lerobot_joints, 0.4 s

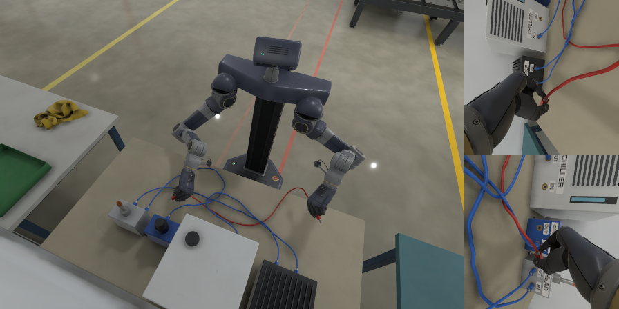R joints 39 57 -61 102 20 -76 -22, 608 -213 102, 51 -54 -67, 72 69 0, 4, tips 16 33 125, 16 60 125, 7 45 63, -10 43 56, -22 42 50. L joints 81 69 -57 113 69 -82 -33, 466 375 143, 33 39 -86, -75 66 0, 4, tips 15 -33 124, 19 -59 126, 7 -45 63, -10 -43 56, -22 -42 51. Torso joints 463. Base. Camera 945 148 1058, -55 -19 -81, -37 93 4
{"right_j1.pos": 39.3, "right_j2.pos": 56.7, "right_j3.pos": -61.1, "right_j4.pos": 102.1, "right_j5.pos": 19.5, "right_j6.pos": -76.5, "right_j7.pos": -22.1, "right_grip.pos": 4, "right_thumb_x.pos": 16.4, "right_thumb_y.pos": 33.3, "right_thumb_z.pos": 124.6, "right_index_x.pos": 15.6, "right_index_y.pos": 59.8, "right_index_z.pos": 125.1, "right_middle_x.pos": 7.0, "right_middle_y.pos": 45.4, "right_middle_z.pos": 62.6, "right_ring_x.pos": -10.1, "right_ring_y.pos": 43.1, "right_ring_z.pos": 55.8, "right_little_x.pos": -21.9, "right_little_y.pos": 41.7, "right_little_z.pos": 50.4, "left_j1.pos": 81.2, "left_j2.pos": 68.5, "left_j3.pos": -57.0, "left_j4.pos": 112.8, "left_j5.pos": 68.9, "left_j6.pos": -82.1, "left_j7.pos": -32.9, "left_grip.pos": 4, "left_thumb_x.pos": 14.8, "left_thumb_y.pos": -33.4, "left_thumb_z.pos": 123.7, "left_index_x.pos": 19.1, "left_index_y.pos": -58.8, "left_index_z.pos": 125.8, "left_middle_x.pos": 6.5, "left_middle_y.pos": -45.4, "left_middle_z.pos": 62.5, "left_ring_x.pos": -10.5, "left_ring_y.pos": -43.0, "left_ring_z.pos": 55.9, "left_little_x.pos": -22.0, "left_little_y.pos": -41.5, "left_little_z.pos": 50.7, "t1.pos": 463.4, "forward.pos": 0.0, "left.pos": 0.0, "turn_left.pos": 0.0}

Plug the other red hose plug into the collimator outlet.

{"right_j1.pos": 41.7, "right_j2.pos": 57.2, "right_j3.pos": -60.6, "right_j4.pos": 102.2, "right_j5.pos": 28.8, "right_j6.pos": -71.0, "right_j7.pos": -30.7, "right_grip.pos": 0, "right_thumb_x.pos": 16.1, "right_thumb_y.pos": 47.5, "right_thumb_z.pos": 119.9, "right_index_x.pos": 17.6, "right_index_y.pos": 46.0, "right_index_z.pos": 120.5, "right_middle_x.pos": 6.9, "right_middle_y.pos": 44.6, "right_middle_z.pos": 63.2, "right_ring_x.pos": -10.7, "right_ring_y.pos": 42.5, "right_ring_z.pos": 55.6, "right_little_x.pos": -21.2, "right_little_y.pos": 40.9, "right_little_z.pos": 51.1, "left_j1.pos": 68.2, "left_j2.pos": 70.2, "left_j3.pos": -59.6, "left_j4.pos": 111.7, "left_j5.pos": 68.7, "left_j6.pos": -79.2, "left_j7.pos": -30.6, "left_grip.pos": 0, "left_thumb_x.pos": 16.8, "left_thumb_y.pos": -46.6, "left_thumb_z.pos": 119.6, "left_index_x.pos": 17.8, "left_index_y.pos": -46.4, "left_index_z.pos": 121.4, "left_middle_x.pos": 6.5, "left_middle_y.pos": -45.4, "left_middle_z.pos": 62.5, "left_ring_x.pos": -10.5, "left_ring_y.pos": -43.0, "left_ring_z.pos": 55.0, "left_little_x.pos": -21.6, "left_little_y.pos": -41.5, "left_little_z.pos": 50.6, "t1.pos": 463.1, "forward.pos": 0.0, "left.pos": 0.0, "turn_left.pos": 0.0}
